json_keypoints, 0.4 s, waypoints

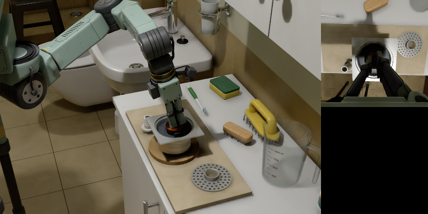R 636 -154 121, 23 4 -97, 17 -99 0, 9. Camera 400 -1213 898, 15 81 -56, 98 -19 -1
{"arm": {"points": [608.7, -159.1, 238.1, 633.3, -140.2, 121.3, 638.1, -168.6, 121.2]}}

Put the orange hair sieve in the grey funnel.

{"arm": {"points": [608.6, -158.4, 219.6, 633.5, -141.0, 102.8, 637.9, -166.9, 102.8]}}
